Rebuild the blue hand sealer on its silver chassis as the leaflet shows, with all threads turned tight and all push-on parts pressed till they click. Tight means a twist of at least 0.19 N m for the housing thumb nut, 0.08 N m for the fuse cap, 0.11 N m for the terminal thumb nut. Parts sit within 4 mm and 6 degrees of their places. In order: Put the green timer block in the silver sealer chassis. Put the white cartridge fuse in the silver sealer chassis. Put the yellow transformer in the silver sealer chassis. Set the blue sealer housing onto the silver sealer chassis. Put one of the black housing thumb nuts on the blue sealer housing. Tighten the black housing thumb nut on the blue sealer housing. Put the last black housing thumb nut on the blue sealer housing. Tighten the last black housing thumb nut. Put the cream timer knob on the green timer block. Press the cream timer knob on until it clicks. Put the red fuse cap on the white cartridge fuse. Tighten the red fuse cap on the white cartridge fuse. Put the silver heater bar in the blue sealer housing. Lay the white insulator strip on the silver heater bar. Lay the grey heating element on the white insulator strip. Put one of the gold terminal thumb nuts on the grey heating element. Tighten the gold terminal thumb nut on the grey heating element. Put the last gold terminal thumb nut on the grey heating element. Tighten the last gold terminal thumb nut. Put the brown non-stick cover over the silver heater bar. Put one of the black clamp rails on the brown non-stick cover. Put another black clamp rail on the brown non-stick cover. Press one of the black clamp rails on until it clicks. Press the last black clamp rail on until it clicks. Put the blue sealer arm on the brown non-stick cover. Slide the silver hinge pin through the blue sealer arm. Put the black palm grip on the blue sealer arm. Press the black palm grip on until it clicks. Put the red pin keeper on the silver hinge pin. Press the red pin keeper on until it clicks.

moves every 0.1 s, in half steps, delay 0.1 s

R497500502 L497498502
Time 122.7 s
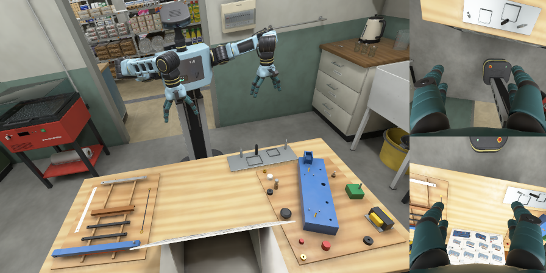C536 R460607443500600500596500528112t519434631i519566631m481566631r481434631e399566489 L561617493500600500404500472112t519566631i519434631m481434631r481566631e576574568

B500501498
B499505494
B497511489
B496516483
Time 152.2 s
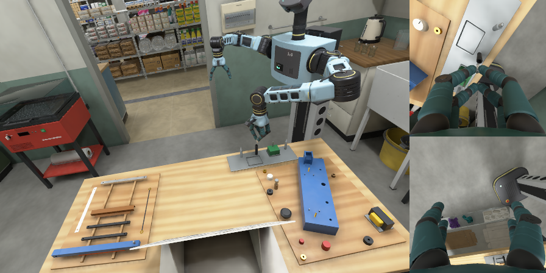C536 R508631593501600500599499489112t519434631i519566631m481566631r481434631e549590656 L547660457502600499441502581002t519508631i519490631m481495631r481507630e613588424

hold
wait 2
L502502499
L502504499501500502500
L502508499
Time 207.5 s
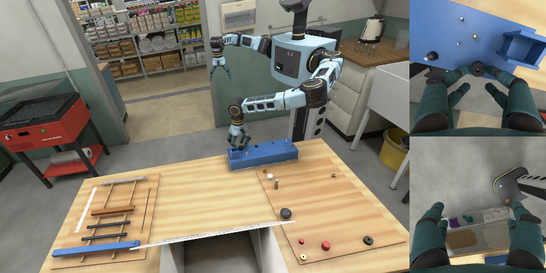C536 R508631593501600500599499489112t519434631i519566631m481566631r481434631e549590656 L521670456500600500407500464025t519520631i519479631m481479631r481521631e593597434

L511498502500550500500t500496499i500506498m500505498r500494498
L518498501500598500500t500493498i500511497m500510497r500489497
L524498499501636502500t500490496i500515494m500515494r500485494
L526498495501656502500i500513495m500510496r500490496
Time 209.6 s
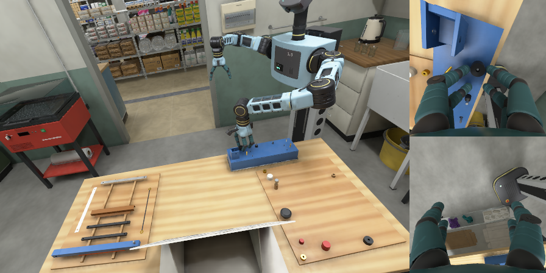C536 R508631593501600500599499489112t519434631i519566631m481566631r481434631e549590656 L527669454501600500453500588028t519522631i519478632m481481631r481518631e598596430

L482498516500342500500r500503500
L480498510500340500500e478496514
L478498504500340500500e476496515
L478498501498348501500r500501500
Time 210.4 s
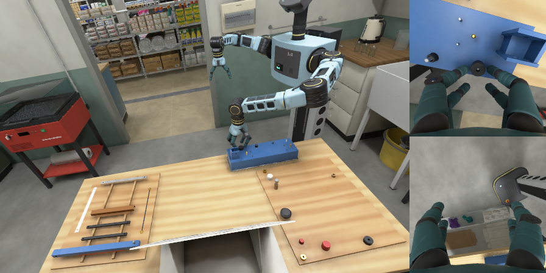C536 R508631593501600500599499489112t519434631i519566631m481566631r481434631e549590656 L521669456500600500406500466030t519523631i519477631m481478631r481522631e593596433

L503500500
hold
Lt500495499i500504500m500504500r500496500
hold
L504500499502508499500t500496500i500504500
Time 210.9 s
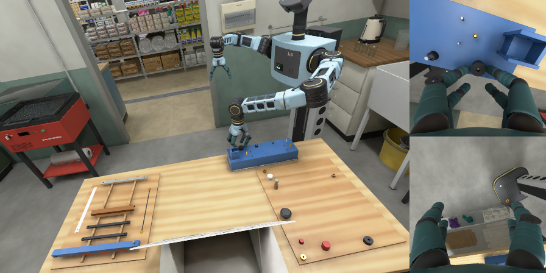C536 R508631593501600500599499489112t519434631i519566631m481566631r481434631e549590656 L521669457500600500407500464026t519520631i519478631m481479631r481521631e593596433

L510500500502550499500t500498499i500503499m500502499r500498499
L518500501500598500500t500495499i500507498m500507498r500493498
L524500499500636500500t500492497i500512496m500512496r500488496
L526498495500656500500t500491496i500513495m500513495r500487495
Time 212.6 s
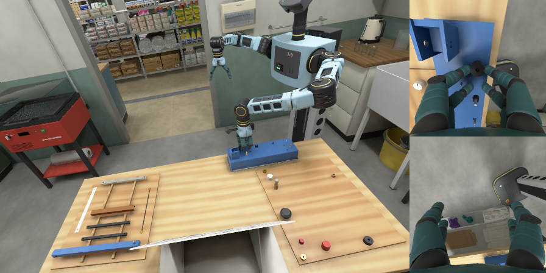C536 R508631593501600500599499489112t519434631i519566631m481566631r481434631e549590656 L528670453501600500484500599021t519518631i519481631m481485630r481516630e598596430

L499500508500442500500t500503501i500497501m500498500r500502500
L495500514500400500500t500505500i500495500m500496500r500504500
L490500517500364500500i500497500
L486500518500348500500t500502500m500496501r500504501
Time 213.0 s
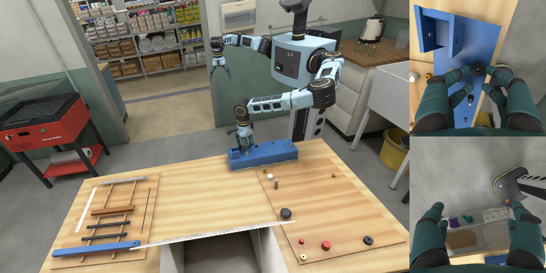C536 R508630593501600500599499489112t519434631i519566631m481566631r481434631e549590656 L527670454501600500461501592026t519521631i519479631m481484630r481517630e598596430

L482500516500342500500m500496501r500504501
L481498512500340500500m500496501
L478498507500340500500e482500513
L480498503498346501500r500502500e482498513
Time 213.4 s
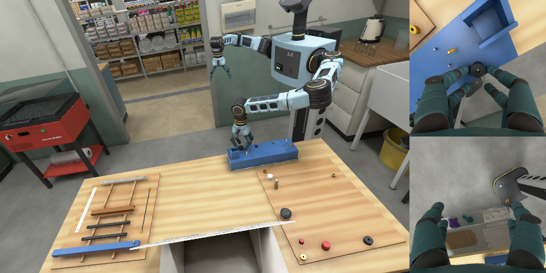C536 R508631593501600500599499489112t519434631i519566631m481566631r481434631e549590656 L525670456501600501406501534030t519523631i519477631m481479631r481521631e595597432

L484498499498386501500e487496510
hold
hold
hold
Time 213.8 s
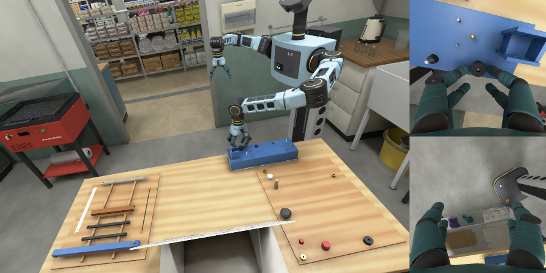C536 R508631593501600500599499489112t519434631i519566631m481566631r481434631e549590656 L522670457500600500405500467030t519523631i519477631m481478631r481523631e593597433

hold
hold
Lt500495499i500505500m500504500r500496500
L504500499500508500500
L510500500500550500500t500496500r500496500
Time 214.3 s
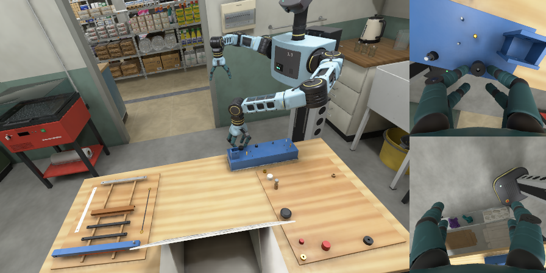C536 R508631593501600500599499489112t519434631i519566631m481566631r481434631e549590656 L521670456500600500407500464028t519522631i519478631m481479631r481522631e593597433

L518500501500598500500t500498499i500504499m500504499r500497499
L524500499500636500500t500494498i500509497m500509497r500492497
L526500495500656500500t500490496i500515494m500514494r500486495
L526500491502662499500m500512495
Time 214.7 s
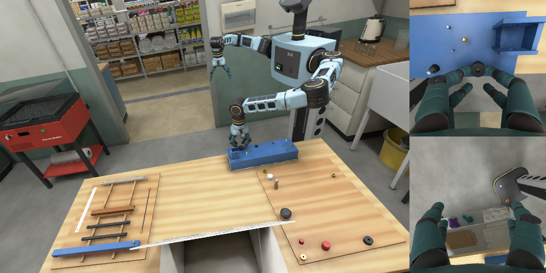C536 R508631593501600500599499489112t519434631i519566631m481566631r481434631e549590656 L523670457500600500400500502020t519518630i519482631m481484630r481517630e594597433

L525498486502664499500t500490497i500515495m500509497r500491497
L521498482502664499500i500514495m500504499r500496499e517492490
L516498478501658502500t500492498i500512496m500501500r500499500
L511498484501616502500t500494499i500510497m500498501r500502501
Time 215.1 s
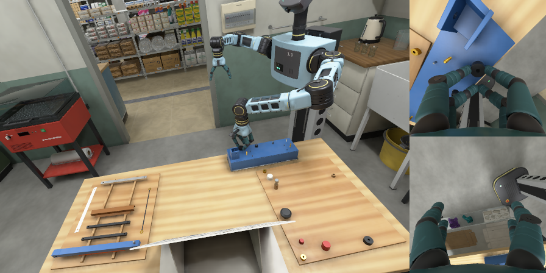C536 R508630593501600500599499489112t519434631i519566631m481566631r481434631e549590656 L527670455501600500437500578018t519517630i519483630m481494627r481507627e597597431

L507500490500568500500t500496499i500507498m500496502r500504502
Lt500497499i500505498m500494502r500506502
L503500498500510500500t500498499i500504499m500494502r500506502
Lt500498500i500503499m500494502r500506502
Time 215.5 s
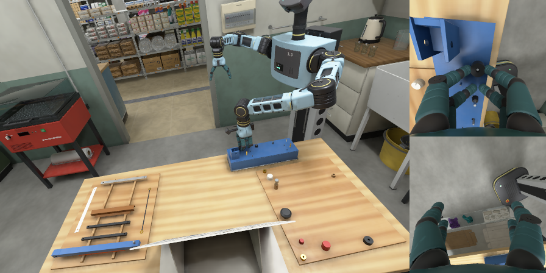C536 R508630592501600500599499489112t519434631i519566631m481566631r481434631e549590656 L528670453501600500483500598019t519518631i519482631m481491628r481511628e598596430

Lt500499500i500502499
Lt499497499i500505498m500499500r500501500
L503500500t500498499i500504499m500501500
L501500502500494500500t500499500i500501500m500501500
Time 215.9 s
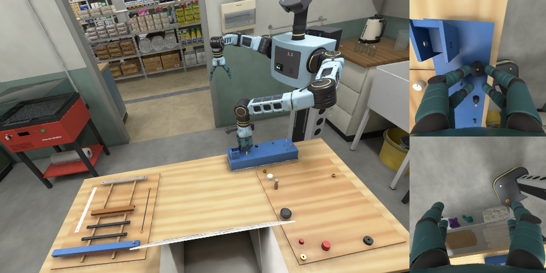C536 R508631593501600500599499489112t519434631i519566631m481566631r481434631e549590656 L528670453501600500484500599020t519518631i519482631m481486630r481516630e598596430

L502498503500482500500t500501500i500499500m500499500r500501500
L499498508500442500500t500504500i500497500m500496500r500503500
L496500515500398500500t500504500i500496500r500504500
L492500519500364500500m500497500
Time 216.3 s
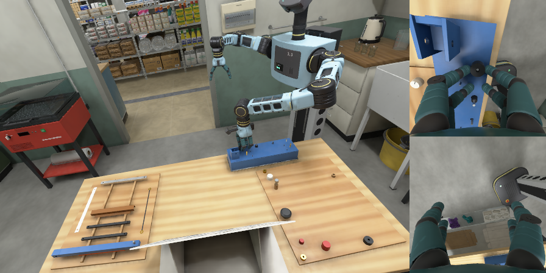C536 R508630593501600500599499489112t519434631i519566631m481566631r481434631e549590656 L528670453501600500475500597023t519519631i519480631m481485630r481516630e598596430

L486500518500348500500i500498500m500496501r500504501
L482498516500342500500m500495501r500504501
L478498511500340500500e476498515
L479498506500338500500
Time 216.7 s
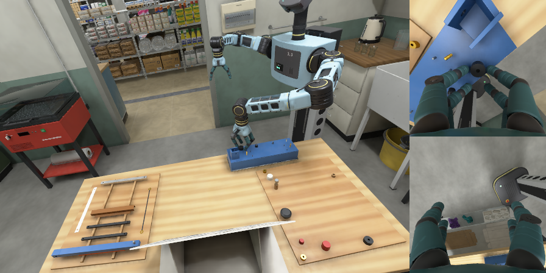C536 R508631593501600500599499489112t519434631i519566631m481566631r481434631e549590656 L525670456500600501416500554029t519522631i519477631m481481630r481520630e596597431

L478498501500346500500
L484498499500386500500
L493498500500434500500
hold
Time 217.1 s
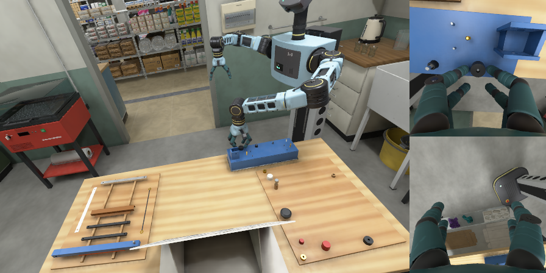C536 R508631593501600500599499489112t519434631i519566631m481566631r481434631e549590656 L522670457500600501403500475029t519522631i519477631m481478631r481522631e593597433

hold
Lm500499500
hold
L502500499t500496500i500504500m500504500r500496500
hold
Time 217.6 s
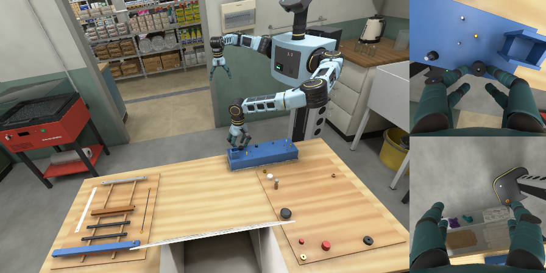C536 R508631593501600500599499489112t519434631i519566631m481566631r481434631e549590656 L522670457500600501407500464029t519522631i519477631m481478631r481522631e593597433

L502498499498510501500t500499500i500502500m500501500r500499500
L510498500498550501500t500497499i500505499m500504499r500496499
L517498500498598501500t500493498i500511497m500510497r500490497
L523498498500636500500t500489496i500516494m500516494r500484494
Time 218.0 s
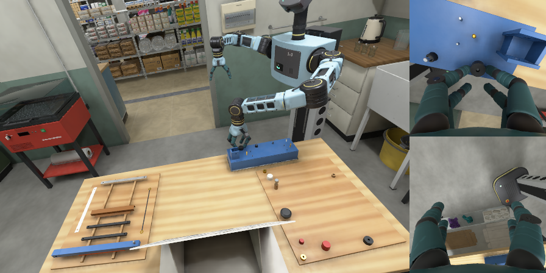C536 R508631593501600500599499489112t519434631i519566631m481566631r481434631e549590656 L522670457500600500405500470023t519519631i519481631m481481630r481519631e593597433

L526498495500656500500m500513495r500487495
L526498491500662500500t500490497i500515494m500508497
L524498485500664500500t500492498i500513496m500501500r500499500e519496488
L520498480500666500500t500494498i500510496m500499501r500501501e517494490
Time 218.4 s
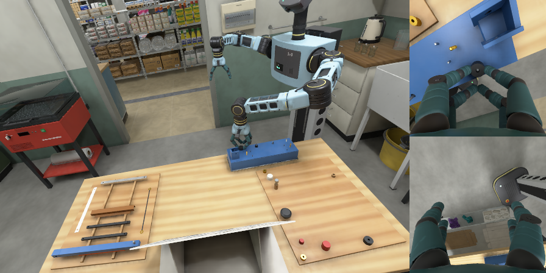C536 R508631593501600500599499489112t519434631i519566631m481566631r481434631e549590656 L525670456500600500410500544018t519517630i519483630m481493626r481507626e596597431

L516498478500658500500t500496499i500508498m500496502r500503502e516494491
L511500482500616500500t500497499i500506498m500495502r500505502e506496495
L506500488500568500500t500498500i500504499m500494502r500506502
L504500495i500503499m500495502r500505502
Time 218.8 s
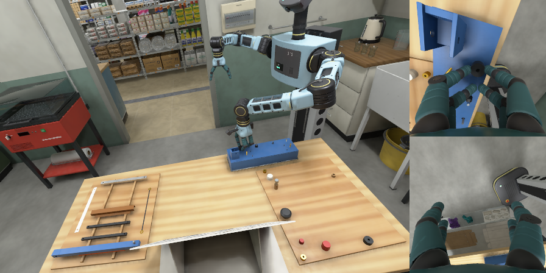C536 R508631593501600500599499489112t519434631i519566631m481566631r481434631e549590656 L527670453500600500472500596019t519517630i519482631m481490628r481509628e598596430

Lt500498500i500502500m500495502r500504502
Lr500503501
Lt500499500i500502500r500503501
Li500501499r500502500
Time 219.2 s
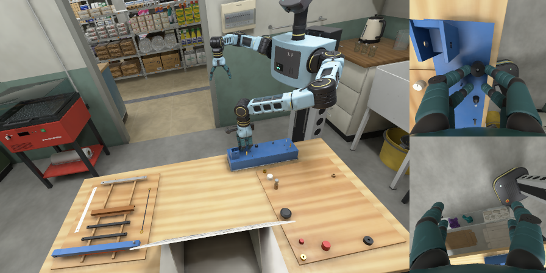C536 R508631593501600500599499489112t519434631i519566631m481566631r481434631e549590656 L528670453500600500484500599021t519518631i519482631m481484630r481515630e598596430

L503500500500494500500i500501500m500501500r500499500
L501500502500482500500t500501500i500499500m500500499r500499500
L499500508500442500500t500503500i500497500m500497500r500502500
L495500514500398500500t500505500i500496500m500496500r500504500
L490498517500364500500i500497500
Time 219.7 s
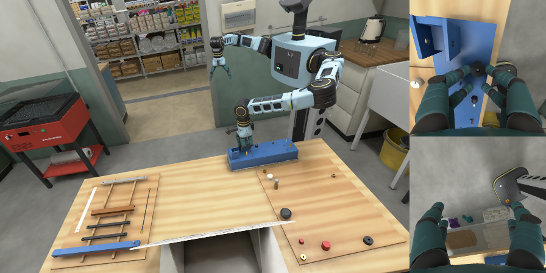C536 R508631593501600500599499489112t519434631i519566631m481566631r481434631e549590656 L528670453500600500475500597023t519520631i519480631m481484630r481515630e598596430

L486498518500348500500t500502500m500496500r500505500
L482498516500342500500m500497501
L480498513498340501500m500497501r500503501e476498515
L478498507498338501500r500502501
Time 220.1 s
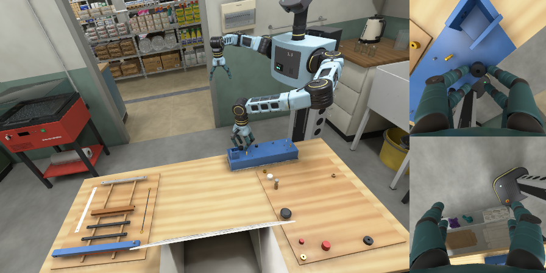C536 R508631593501600500599499489112t519434631i519566631m481566631r481434631e549590656 L525670456500600500415500553030t519523631i519478631m481480630r481520630e596597431

L478498501498346501500
L484500499500386500500
hold
hold
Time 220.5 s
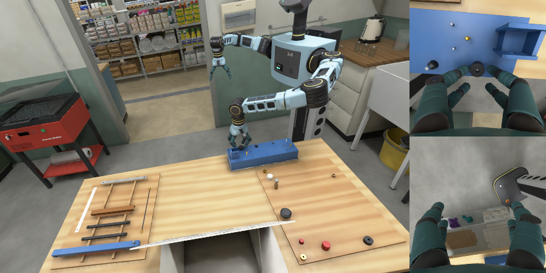C536 R508631593501600500599499489112t519434631i519566631m481566631r481434631e549590656 L522670456500600500403500475030t519523631i519478631m481478631r481522631e593597433

hold
hold
hold
L503498500t500495500i500504500m500504500r500496500
L506498501501508502500t500496499i500506499m500506499r500494499
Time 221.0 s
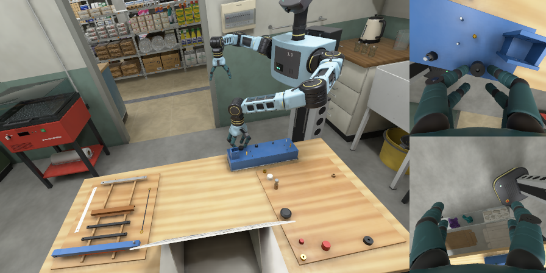C536 R508630593501600500599499489112t519434631i519566631m481566631r481434631e549590656 L521670456500600500407500464030t519523631i519478631m481478631r481522631e592597434

L513498500501550502500t500496500i500504500m500504500r500496500
L521498502501598502500t500496499i500506498m500506498r500494498
L524498499500636500500t500493497i500511496m500510496r500489496
L526498495500656500500t500490496i500515494m500514494r500486494
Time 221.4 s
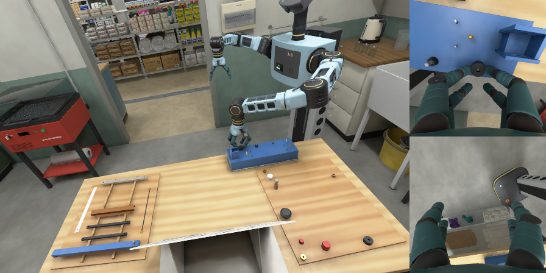C536 R508631593501600500599499489112t519434631i519566631m481566631r481434631e549590656 L522670457500600500401500483021t519519631i519482631m481483631r481517631e594597433

L526498491500662500500t499492497i500512496m500509497r500491497e519496488
L525498486501664502500t499492498e520494487
L521498482501666502500t500493499i500510497m500500501r500500501e517492490
L517498480500658500500t500494499i500509498m500499501r500501501
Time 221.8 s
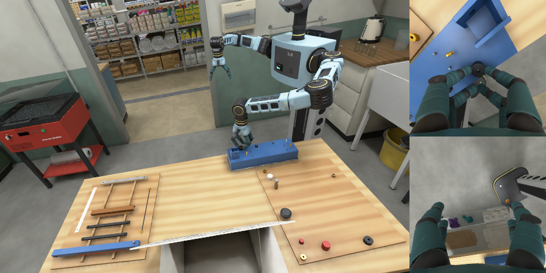C536 R508630592501600500599499489112t519434631i519566631m481566631r481434631e549590656 L526670455500600501422500562019t519518630i519483630m481493627r481507627e597597431

L511498484500616500500t500496499i500506498m500496501r500504501
L507500490500568500500t500497499i500505499m500495502r500505502
Lt500498499i500503499m500494502r500506502
Lt500499500i500503499m500495502r500505502
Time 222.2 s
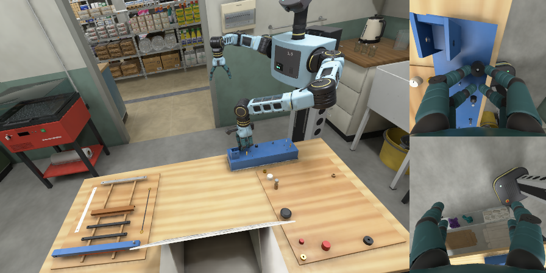C536 R508631592501600500599499489112t519434631i519566631m481566631r481434631e549589656 L528670453500600501480499598019t519518631i519482631m481490628r481510628e598596430

Li500502499m500496501r500504501
Lt500499500m500497501r500503501
Lt500499500i500501500
L503498500500494500500m500501500r500499500
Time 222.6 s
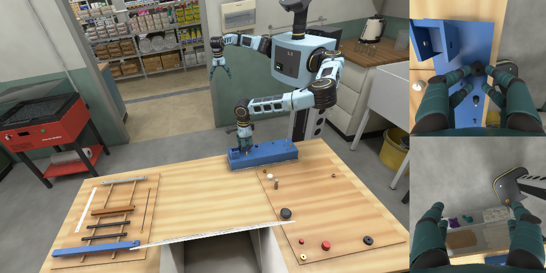C536 R508631593501600500599499489112t519434631i519566631m481566631r481434631e549589656 L528670453500600501484499599021t519518631i519482631m481485630r481515630e599596430

L502498503500482500500t500501500i500499500m500501500r500499500
L499498508500442500500t500503500i500497500m500498500r500502500
L496500515500398500500t500505500i500496500m500496500r500504500
L492500519500364500500t500503500m500495500r500505500
